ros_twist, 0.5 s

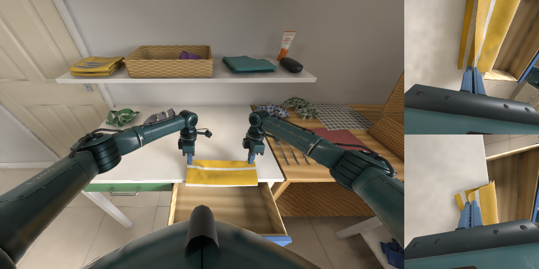R 509 -221 869, -23 0 -97, -97 0 23, 2. L 506 54 870, -23 0 -97, -97 -2 23, 2. Base. Head 0 43. Camera 112 0 1403, 73 0 -68, 0 -100 0

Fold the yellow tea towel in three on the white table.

right_twist: {linear: {x: 0.016, y: 0.001, z: -0.017}, angular: {x: -0.01, y: 0.05, z: 0.00}}
right_gripper: {position: 0.000}
left_twist: {linear: {x: 0.016, y: -0.001, z: -0.016}, angular: {x: 0.00, y: 0.05, z: 0.00}}
left_gripper: {position: 0.000}
cmd_vel: {linear: {x: 0.000, y: 0.000}, angular: {z: 0.000}}
head: {pan: 0.00, tilt: 0.00}
